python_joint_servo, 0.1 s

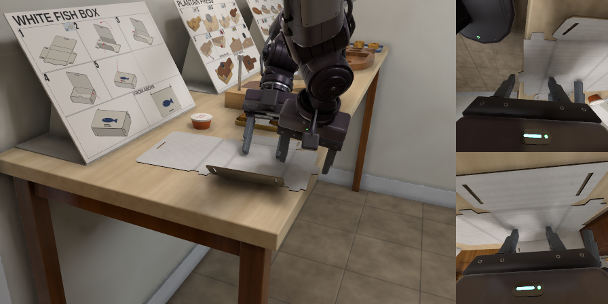R joints 31 51 -68 95 -40 0 28, 405 -94 17, 9 64 -76, -99 13 0, 57. L joints 75 20 -126 105 -25 -22 61, 321 -51 22, 7 -43 -90, 98 -14 14, 70. Torso joints 873. Base. Camera 337 664 342, 16 -90 -40, -98 -19 2
right.servo_j([0.544, 0.887, -1.191, 1.653, -0.703, -0.003, 0.489])
right.gripper.move(0.057)
left.servo_j([1.304, 0.345, -2.198, 1.832, -0.433, -0.380, 1.068])
left.gripper.move(0.070)
torso.move(0.873)
base.move(0.000, 0.000, 0.000)

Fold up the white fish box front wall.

right.servo_j([0.540, 0.877, -1.199, 1.640, -0.699, -0.010, 0.482])
right.gripper.move(0.058)
left.servo_j([1.280, 0.338, -2.202, 1.804, -0.416, -0.379, 1.046])
